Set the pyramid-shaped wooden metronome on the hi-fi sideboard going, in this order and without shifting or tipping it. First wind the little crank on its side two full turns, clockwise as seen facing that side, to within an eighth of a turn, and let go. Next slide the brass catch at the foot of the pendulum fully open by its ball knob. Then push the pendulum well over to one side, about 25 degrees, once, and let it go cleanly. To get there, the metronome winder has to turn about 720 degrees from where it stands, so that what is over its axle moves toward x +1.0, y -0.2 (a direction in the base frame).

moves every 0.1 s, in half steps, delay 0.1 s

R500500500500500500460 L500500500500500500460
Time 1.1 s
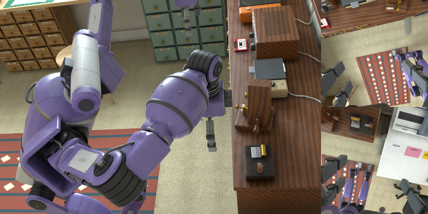C544 R504702423500600500489500401128e451657360 L495698561500600500489500401128e417655586

R503514506500502498460 L509510495496500500460
R510536515500502498460 L522528484490502499460
R521560526500504496460 L539548474484502498500
R530578536501506494460 L556560466478504498500
R532582540501506494460e530520521 L561560460474504497460e544534507
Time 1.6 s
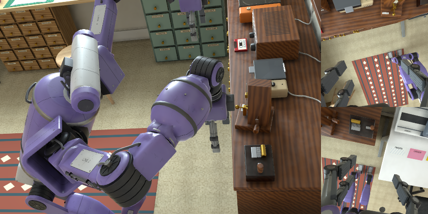C544 R507712427503600500486500401088e453659361 L501705556501600491488491401115e421659588

R532576540501508492460e530516523 L559554462476502495474e533504490
R530568540501506492464e531520526 L557544462478502496500e533486477
R532568542501506492500e535524532 L561542458476504495500e540480470
R537572548501506492500e538526536 L567544455476504495500
R544572555501506492500e541528545 L574542454474502495500
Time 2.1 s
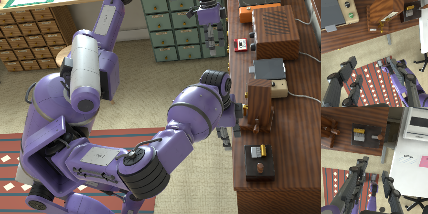C544 R516732439509600499480501402042e463665368 L517720545502595469484470406081e433660584

R548568560503508492500e544530555 L578538450472502495500
R549562564503508492500e542530559 L580532448475504493500
R551556566501508492500e541528567 L580526446475504493500e571528458
R551546568501506492500 L578520448474504495500e568548465
R551536570501506492500 L574518450476502495500e565564473
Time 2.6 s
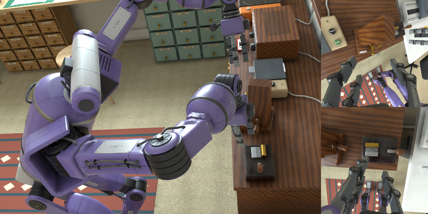C544 R529750456515599499473503404042e475673384 L538729531502585447480449417081e452661570

R551528566501506492500 L570512451478502496500e559570472
R548520560501506492500 L563508457480502496500e556570468
R541512551501506492500 L555506462482502496500e546562465
R530506540 L540504470486502496500e538546466
R519500524 L524502483492500497500e520528480
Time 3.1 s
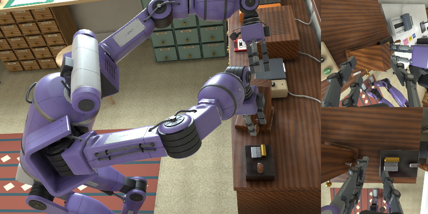C544 R542756472520598498468505405042e482680404 L555732520502574432476435428081e469679561

R507500509 L509500491e507510495
L502498498498500500500
hold
hold
L500500500
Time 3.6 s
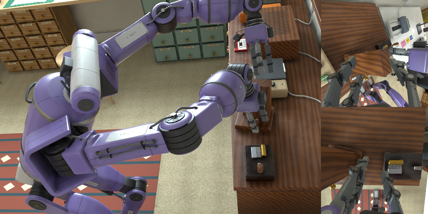C544 R543756474521598498468505405042e483681407 L558732518503572430476433430081e472683557

R508504503500502498500 L495506491
R520510502 L489520475
R532524502500500498500 L487532470e485508523
R540534498498500498500 L492540479e494522517
R540544498498500498500 L497546492e495524511
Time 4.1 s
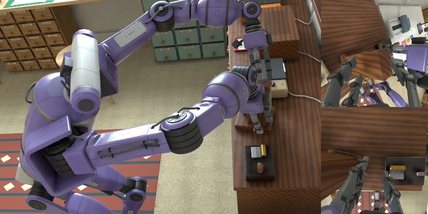C544 R548760474522597498468506406042e483683410 L555737513503572430476433430081e470684560

R534546498498500496500 L498548496
R522546498 L498558496
R508548499498500496500 L497574494
R489538505502500502500 L497580494
R464526512507498513500 L497578494
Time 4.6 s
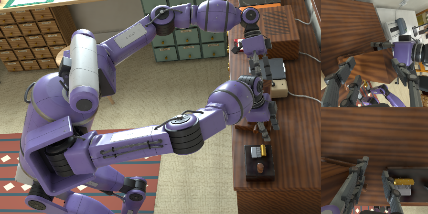C544 R553772474525597497468505405042e485692415 L555741513504566425476427435087e470689562

R506506499500500500500 L506506499500500500500
L506506501502500500500
R514498500 L508510503508500497506
L502508500
hold
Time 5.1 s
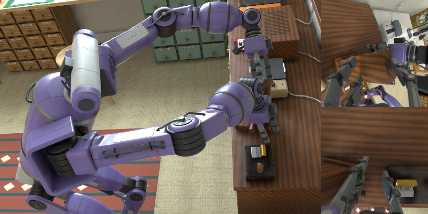C544 R553773474524597497467506406042e485693414 L556741513503562422477424439082e471691562

hold
L498516498518502498495
L494528497528502497500
L494544495522502498500
L493560493514502502500
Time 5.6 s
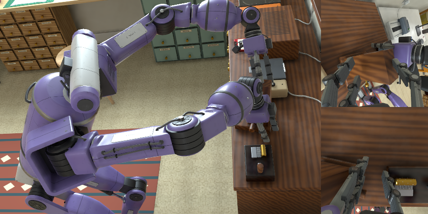C544 R553773474524597497467506406042e485693414 L556741513505570428476431432090e470688562

L494566495
hold
hold
L495562493520506500505
hold
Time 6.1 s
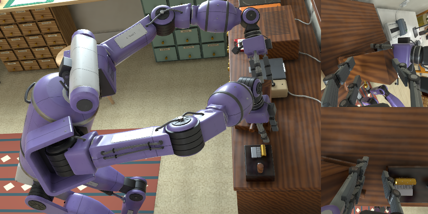C544 R553773474524597497467506406042e485693414 L556741513505566425477428435089e470689562

hold
R481508506503498510500 L496558498
R460510512508496517500 L498558500
R469492511506498515500
R477472510 L498558500522502498500
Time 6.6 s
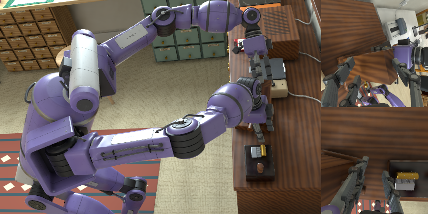C544 R548773475518598501468507406043e485693413 L556741513504566425476428435089e471689561

R485452508495500491500
R489440509488500477500
R483450512485502470500
R474474515483504470500
R466502516483504470500
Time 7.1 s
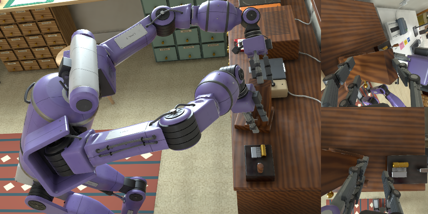C544 R543760478535593492467504406042e483682412 L556741513504567426476428434089e471689561

R462520520485504470500
R466540518485506468500e496490554
R476554513483508468500
R491556507483506470500
R508548501485506468500
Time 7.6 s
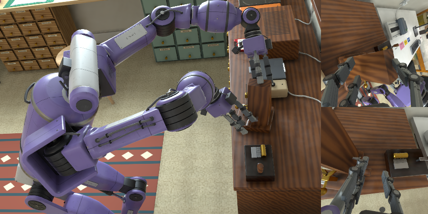C544 R533768482560576476462500407042e482677424 L556741513504567426476428434089e471689561

R520528498488506466500
R527514497487506468500
R527506495489506475500
R521502496492504483500
R504486502497502492500
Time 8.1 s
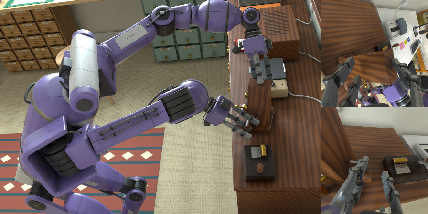C544 R538772481577553464457501409042e481686439 L556741513504567426476428434089e471689561

R485472506500500500500
R479462508503498508500
R485456506506498517500
R504452498509496525500
R525452493513494530500
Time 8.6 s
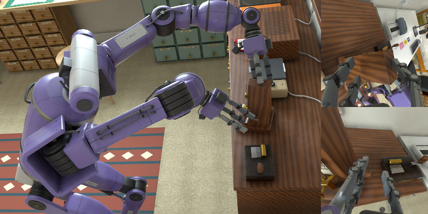C544 R533763482574559467459500409042e480679437 L556741513504567426476428434089e471689561

R542460485513494532500
R555472480513494532500
R563488477515496532500
R567502475515496532500
R565514475515496532500
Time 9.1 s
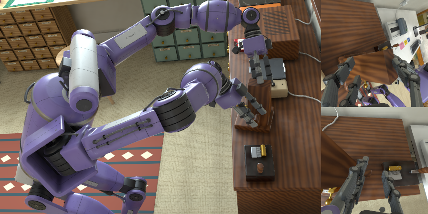C544 R544754478554582480464501407042e481673420 L556741513504567426476429434089e471689561

R561520477515496528500
R550526481512498521500
R540530484506498515500
R529538489
R523546490500500502500
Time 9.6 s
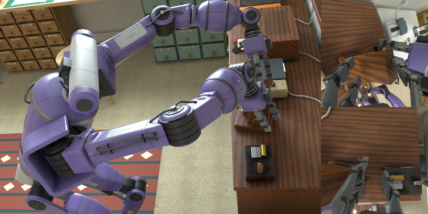C544 R555758474535593491467503406042e483682415 L556741513504567426476429434089e471689561

R513558493502500504500
R504566496503500506500
R492566501503500512500
R481560504504498515500
R485542504503498510500
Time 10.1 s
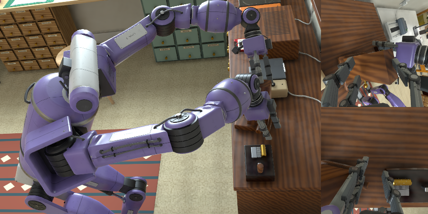C544 R554770474529596495467505406042e485690415 L556741513504567426476429434089e471689561

R496522504
hold
hold
hold
R479516508505498513500
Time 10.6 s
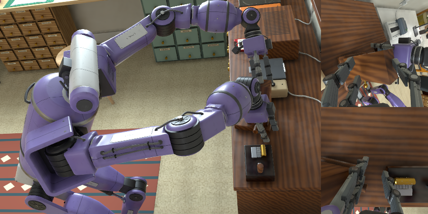C544 R553772474527596496467505406042e485692414 L556741513504567426476428434089e471689561

R460514514510496521500
R464494512508496519500
R477472508e498478496
R487454509495498493500e494450499
R491444509488500479500e492438503
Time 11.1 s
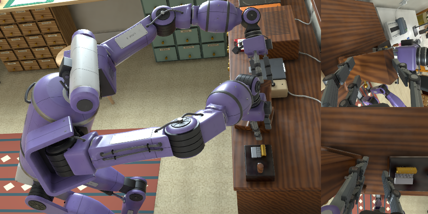C544 R547769476518598501467507406042e485691412 L556741513504567426476428435089e471689561

R483456512485502472500e491444507
R474476513483504470500e490452515
R466502516483506470500e491462527
R462522518483506468500
R464542518483506468500
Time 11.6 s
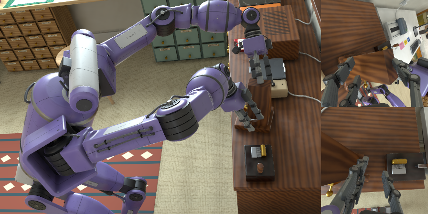C544 R538761480545588485465502406042e482676415 L556741513504567426476428434089e471689561

R474554515485506468500
R491556507485506468500
R508548501485506468500
R520528498485506468500
R527512497487506468500
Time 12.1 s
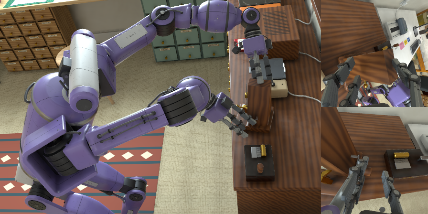C544 R534772482569566470460500408042e482681432 L556741513504567426476428434089e471689561

R527506495491506475500
R521502496494504483500
R504488500497502492500
R485474506500500500500
R481460510503498508500
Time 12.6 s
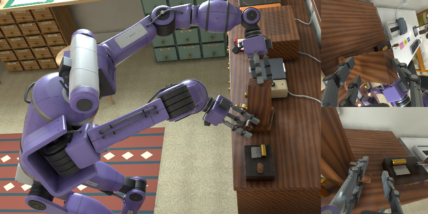C544 R537771481578551464457502410042e481685441 L556741513504567426476428434089e471689561

R485454508506498517500
R504452498509496525500
R523452490511494529500
R542460485513494532500
R555472480515494532500
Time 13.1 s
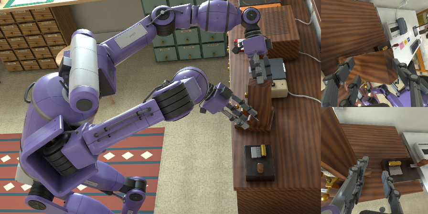C544 R536758482567568472461500408042e480673430 L556741513504567426476428434089e471689561

R563488477515496532500
R565502475515496532500
R563514475515496532500
R561520477513496530500
R550528481512496521500
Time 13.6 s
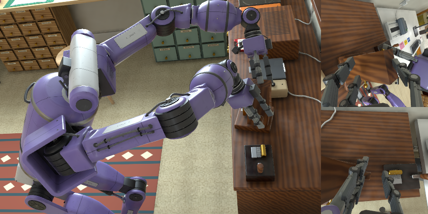C544 R549755476544589486466502406042e482676416 L556741513504567426476429434089e471689561

R540532484507498513500
R532538487503500506500
R523546492
R513558495502500504500
R504566498501500508500
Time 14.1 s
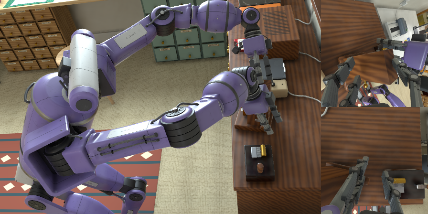C544 R556762474535593492467504406042e484684415 L556741513504567426476429434089e471689561

R492566501503500512500
R481556504506498515500
R479524506
R481484508500498504488
R483448522494500497500e495450511
